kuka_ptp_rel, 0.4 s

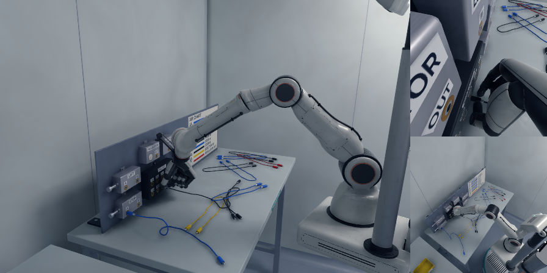R joints -25 40 84 157 -52 -28, 763 231 895, 36 36 -86, 21 -93 -30, 4, tips 24 48 154, 25 84 157, 9 64 89, -14 61 79, -32 59 72. Torso joints 517. Base. Camera -178 1092 1471, 62 -74 -26, -77 -64 1

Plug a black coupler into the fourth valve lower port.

PTP_REL {A1 0.09, A2 -4.38, A3 5.33, A4 -0.84, A5 0.94, A6 0.44}
GRIP(12.6)
SET_thumb({thumb_x 0.0, thumb_y -0.9, thumb_z 0.0})
SET_index({index_x -0.2, index_y 2.6, index_z -0.9})
SET_middle({middle_x -1.0, middle_y -1.1, middle_z 10.9})
SET_ring({ring_x -0.4, ring_y -3.5, ring_z 12.2})
SET_little({little_x 1.0, little_y -2.6, little_z 8.7})
